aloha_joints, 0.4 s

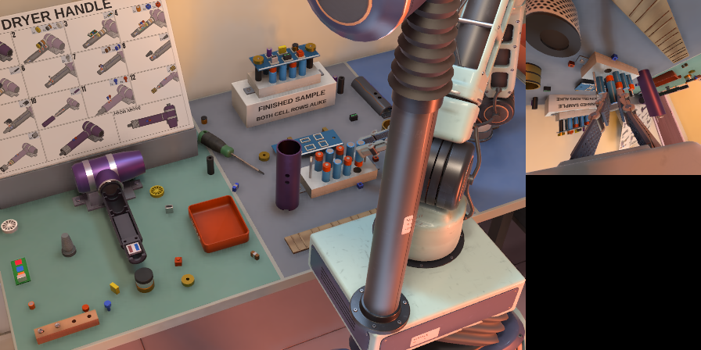R joints 48 42 -9 131 72 62 6, 368 -107 101, 51 63 -58, -78 63 0, 16. Torso joints 345. Base. Camera -633 562 1125, 67 -29 -68, -39 -92 0
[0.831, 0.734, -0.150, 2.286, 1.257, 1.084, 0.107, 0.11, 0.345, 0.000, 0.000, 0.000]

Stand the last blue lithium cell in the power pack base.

[0.851, 0.773, -0.140, 2.285, 1.291, 1.086, 0.064, 0.00, 0.346, 0.000, 0.000, 0.000]
